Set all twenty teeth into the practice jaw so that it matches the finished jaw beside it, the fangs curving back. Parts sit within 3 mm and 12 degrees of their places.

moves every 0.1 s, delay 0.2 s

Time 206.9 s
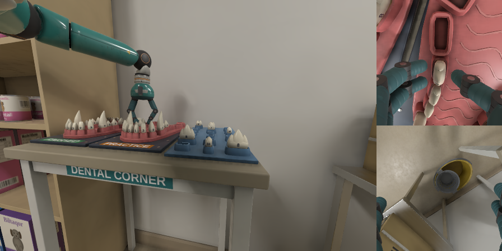C508 R573471273500600501430499571126t500425646i512574647m488574647e606426206 L453511378497600500599503513028t500523646i512478647m488478647e404448324 E546508

L500483499
L504480499500503500500
L511480499500509500500
L523485498499518500500
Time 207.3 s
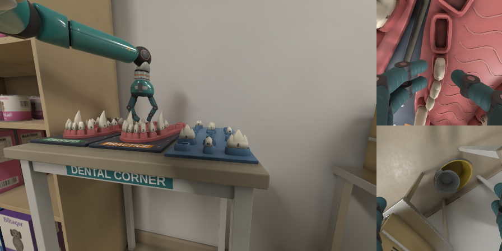C508 R573471273500600501430499571126t500425646i512574647m488574647e606426206 L453507378497600500599503513028t500523646i512478647m488478647e404447324 E546508

L538492497499529500500
L550497496499539499500
L558499495499546499500
L562500495499549499500
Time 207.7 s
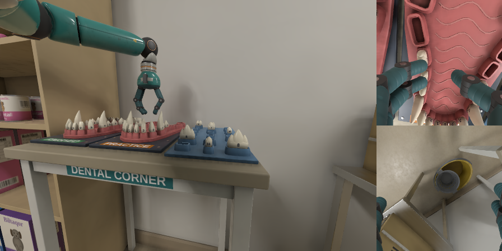C508 R573471273500600501430499571126t500425646i512574647m488574647e606426206 L463500377497600500599503486028t500523646i512478647m488478647e409446328 E546508

L562501495500549499500e543494521
L562502495500549499500e545493518
L562502495500549499500e548495516
L559509494500547499500
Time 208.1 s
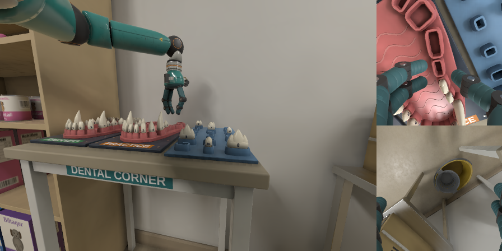C508 R573471273500600501430499571126t500425646i512574647m488574647e606426206 L486500376498600500573501431028t500523646i512478647m488478647e426445338 E546508

L554515495500543499500
L542517496500534499500
L528514497500523499500
L515508499500513499500
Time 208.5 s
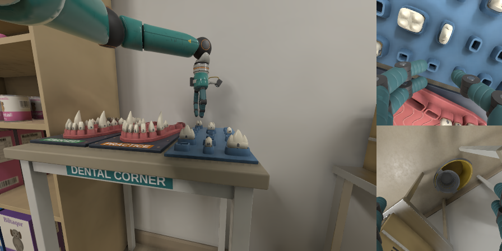C508 R573471273500600501430499571126t500425646i512574647m488574647e606426206 L514504373499600501503501400028t500523646i512478647m488478647e446445344 E546508

hold
L501501500
hold
hold
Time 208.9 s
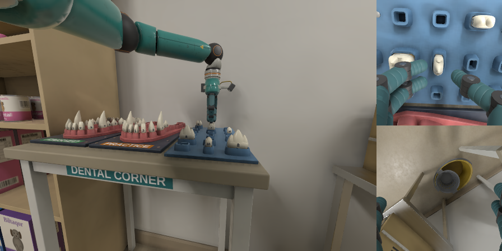C508 R573471273500600501430499571126t500425646i512574647m488574647e606426206 L522508372500600500480500402028t500523646i512478647m488478647e453447345 E546508

L500506500t500495500i500506500m500505500
L500511500
L500514500t500495500m500505500
L500513500t500495500i500506500m500505500
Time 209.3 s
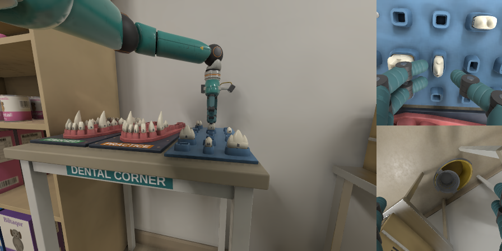C508 R573471273500600501430499571126t500425646i512574647m488574647e606426206 L523510372500600500480500402024t500521646i512480647m488480647e453447345 E546508

L500509500t500495500i500506500m500505500
L500505500t500495500i500506500m500505500
Lt500495500i500506500m500506500
Lt500499499i500502499m500501499
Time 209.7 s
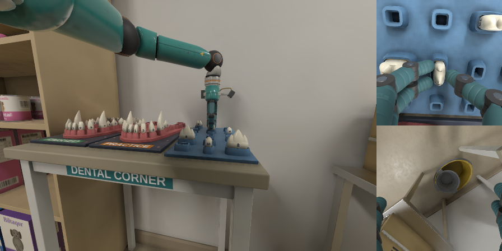C508 R573471273500600501430499571126t500425646i512574647m488574647e606426206 L523514373500600500480500402014t500516646i512486647m488485647e453449346 E546508

Lt500497498i500504498m500503498
hold
L500496500i500503499m500502499
L500490500
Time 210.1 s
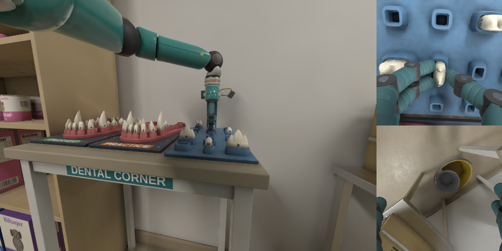C508 R573471273500600501430499571126t500425646i512574647m488574647e606426206 L523514373500600500480500402010t500515645i512488647m488487646e453449346 E546508

L500482500e500492498
L498477500500499500500e498489497
L492479500500493500500
L484486500500485500500
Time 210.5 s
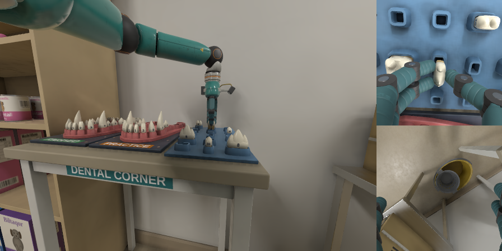C508 R573471273500600501430499571126t500425646i512574647m488574647e606426206 L522509372500600500480500402010t500515645i512488647m488487646e453447345 E546508

L470494500500473500500
L458497501500462500500
L449499501500455500500
L445500500500452500500
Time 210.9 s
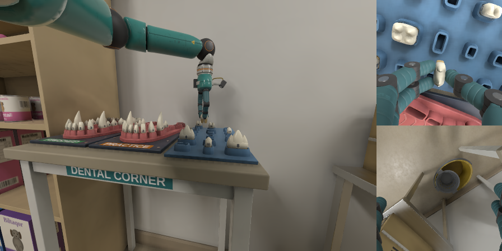C508 R573471273500600501430499571126t500425646i512574647m488574647e605426206 L513504372500600501510501401010t500515645i512488647m488487646e446445344 E546508

L447500500499453500500
L453501500499457500500
L466503500500469501500
L479505500500480501500
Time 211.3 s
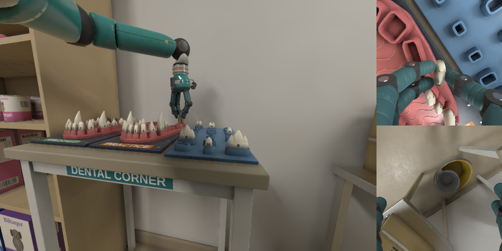C508 R573471273500600501430499571126t500425646i512574647m488574647e606426206 L490504373500600500571500430010t500515645i512488647m488487646e426445338 E546508

L491504500
L497502500500497500500
L500500500
hold
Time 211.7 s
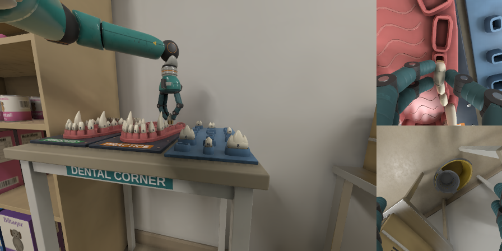C508 R573471273500600501430499571126t500425646i512574647m488574647e606426206 L482506372500600500587500450010t500515645i512488647m488487646e419446334 E546508

hold
L500501500500500501500
L500502500
L500505500
L500508500
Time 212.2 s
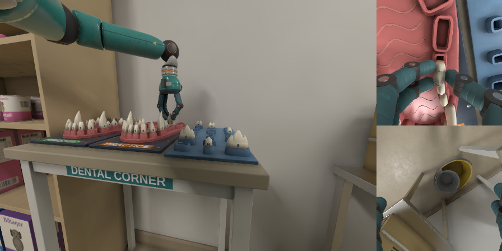C508 R573471273500600501430499571126t500425646i512574647m488574647e606426206 L482506372499600501587501451010t500515645i512488647m488487646e419446334 E546508

L500509500
L500508500
L500507500
L500506499
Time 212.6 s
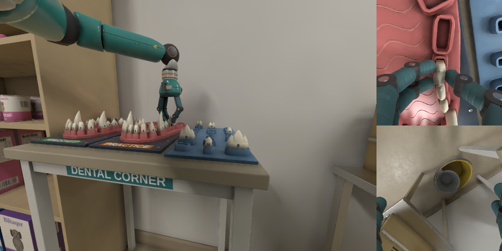C508 R573471273500600501430499571126t500425646i512574647m488574647e606426206 L482509372499600501587501451010t500514645i512488647m488487646e419446334 E546508

L500504499
hold
L500500500
hold
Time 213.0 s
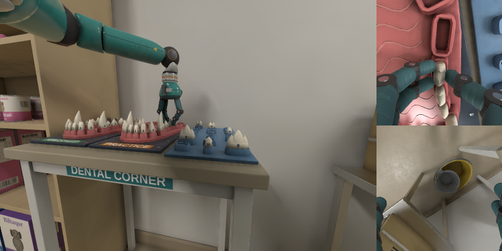C508 R573471273500600501430499571126t500425646i512574647m488574647e606426206 L482511372499600501587501451010t500514645i512488647m488487646e419447334 E546508

Lm500501500
L500501500t500499500i500501500
Lt500501500i500499500m500499500
Lt500502500i500498500m500498500
Lt500504500i500496500m500496500
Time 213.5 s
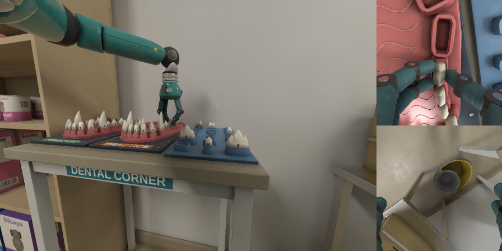C508 R573471273500600501430499571126t500425646i512574647m488574647e606426206 L482511372499600501587501451011t500514645i512487647m488486647e419447335 E546508

L500498500t500505500i500495500m500495500
L500493500t500509500i500489500m500491500
L500485500t500508500m500492500
L501479499
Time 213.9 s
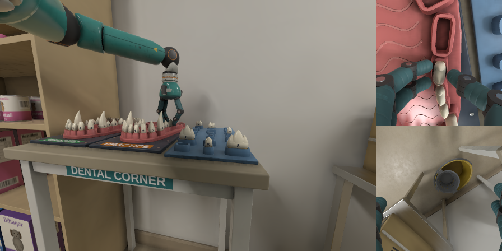C508 R573471273500600501430499571126t500425646i512574647m488574647e606426206 L482511372499600501587501451018t500518645i512484647m488483647e419447335 E546508

L503477493500506500500
L507478485500515500500
L513484473500528500500
L518490461500539500500
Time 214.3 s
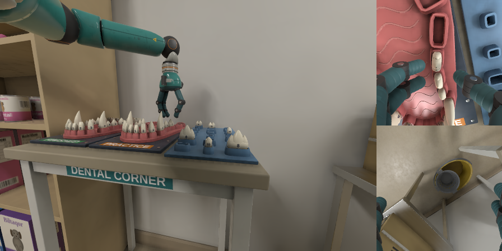C508 R573471273500600501430499571126t500425646i512574647m488574647e606426206 L483502370499600501584501445034t500526645i512475647m488475647e419446334 E546508

L520497454499546500500
L521503452499548500500
L521512453499546500500
L520517457499542500500e512496505
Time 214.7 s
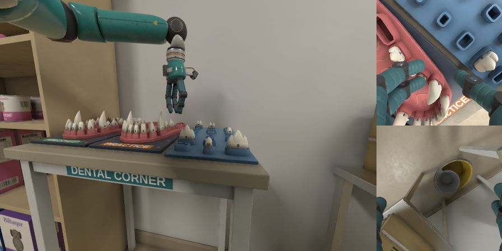C508 R573471273500600501430499571126t500425646i512574647m488574647e606426206 L491499353499600501539501408034t500526645i512475647m488475647e419445334 E546508

L514516469499532500500
L509510481500520499500
L503506491499509499500
L501502497
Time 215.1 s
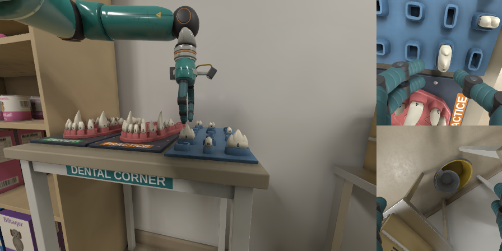C508 R573471273500600501430499571126t500425646i512574647m488574647e606426206 L498504338500600501484501401034t500526645i512475647m488475647e423443336 E546508

hold
hold
L500508501t500495500i500506499m500505500
L500517501
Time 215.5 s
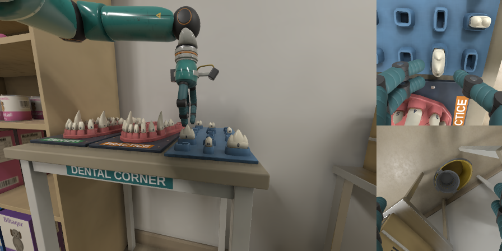C508 R573471273500600501430499571126t500425646i512574647m488574647e606426206 L499505336500600500480500402034t500526645i512475647m488475647e424444336 E546508

L500520500i500506499m500505500
L501518500t500495500i500505500m500505500
L500512500t500495500i500504500m500505500
L499507500i500504500m500505500
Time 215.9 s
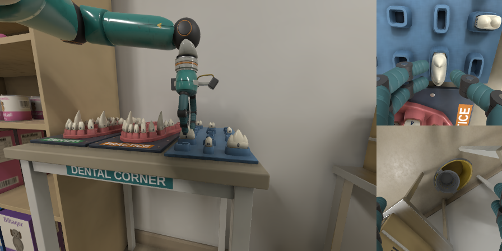C508 R573471273500600501430499571126t500425646i512574647m488574647e606426206 L499512336500600500480500402024t500521645i512480646m488480647e425445337 E546508

L500503500t500495500i500505500m500505500
Lt500501500m500501500
Lt500498499i500501499m500502499
L500500500t500497499i500501499
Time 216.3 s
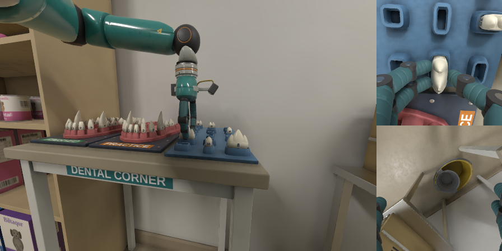C508 R573471273500600501430499571126t500425646i512574647m488574647e606426206 L499515336500600500480500402016t500517646i512484647m488484647e425445337 E546508

L500496500t500495499i500501499m500503499
L500490500
L500480500i500502500
L499470501500499500500
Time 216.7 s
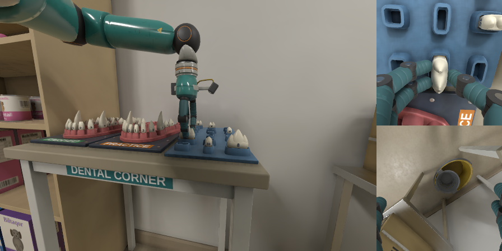C508 R573471273500600501430499571126t500425646i512574647m488574647e606426206 L499514336500600500480500402016t500517646i512484646m488484647e425445337 E546508

L495461506500494500500
L489457513500487501500
L479460524500476501500
L470465534500465500500
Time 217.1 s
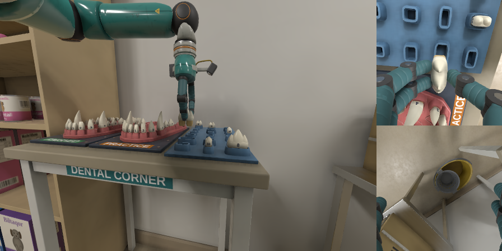C508 R573471273500600501430499571126t500425646i512574647m488574647e606426206 L498502337501600500484500401016t500517646i512484647m488484647e423444336 E546508

L463475542500457500500
L459485546500452501500
L458494547500451501500
L458500548501451501500
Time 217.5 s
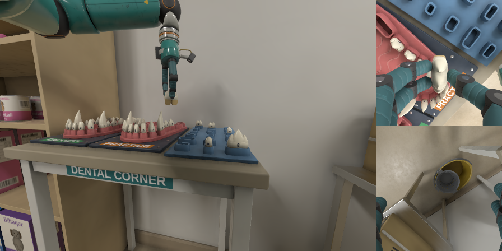C508 R573471273500600501430499571126t500425646i512574647m488574647e606426206 L484486353500600500540500408016t500517646i512484647m488484647e415444331 E546508

L457508548501451501500
L458516547500452500500
L461526544501455500500e496505499
L467532538501460501500e499506501
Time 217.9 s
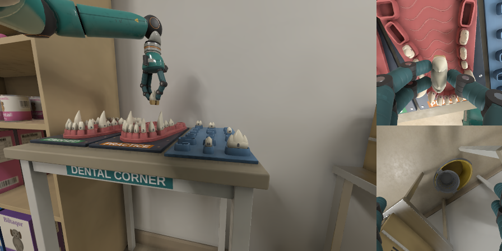C508 R573471273500600501430499571126t500425646i512574647m488574647e606426206 L465488374500600499592500460016t500517646i512484647m488484647e410445328 E546508

L476533528501471501500i500503499
L485530517501483501500
L494521508501492500500
L499512502
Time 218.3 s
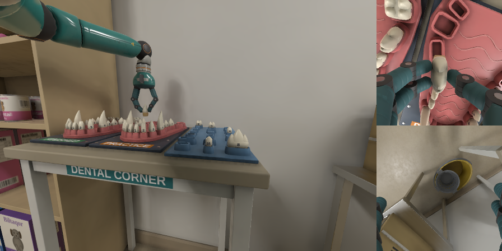C508 R573471273500600501430499571126t500425646i512574647m488574647e606426206 L452501388500600499599501511016t500517646i512484647m488484647e409447328 E546508

L500506500
hold
hold
hold
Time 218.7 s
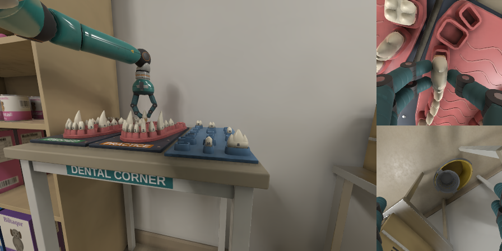C508 R573471273500600501430499571126t500425646i512574647m488574647e606426206 L451505389500600500599500515016t500517646i512484647m488484647e409447328 E546508

L501501500500501500500
L501502499499502500500
L501505499
L500507500
L500509500
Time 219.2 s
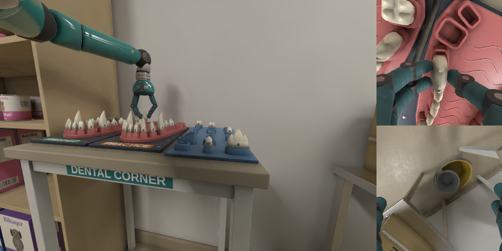C508 R573471273500600501430499571126t500425646i512574647m488574647e606426206 L452506389500600499599500513016t500517646i512484647m488484647e409447328 E546508

L500509500
L500507500
L500505500
L500503500
